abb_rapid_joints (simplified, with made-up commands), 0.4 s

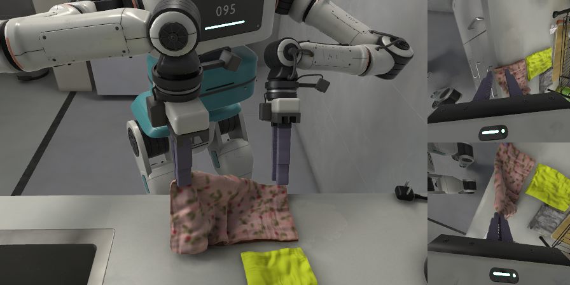R joints 106 53 -90 114 -76 98 160, 401 -225 134, 0 0 -100, 99 -14 1, 3. L joints 70 26 -83 131 43 -90 162, 404 -1 31, 49 -26 -83, 74 -38 56, 36. Torso joints 287. Camera 791 -388 551, -67 39 -63, 48 88 2
T_ROB_R: MoveAbsJ [105.9,53.1,-89.8,114.2,-76.2,97.9,160.0], v10, fine, tool0;
T_ROB_R: g_MoveTo 3.3;
T_ROB_L: MoveAbsJ [70.1,25.8,-82.6,130.8,42.7,-90.5,162.3], v10, fine, tool0;
T_ROB_L: g_MoveTo 36.0;
Set_torso [287.3];

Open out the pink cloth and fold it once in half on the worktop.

T_ROB_R: MoveAbsJ [106.0,53.1,-89.7,114.2,-76.2,97.9,160.1], v10, fine, tool0;
T_ROB_R: g_MoveTo 0.0;
T_ROB_L: MoveAbsJ [66.5,26.3,-82.4,127.8,39.2,-88.0,158.5], v60, fine, tool0;
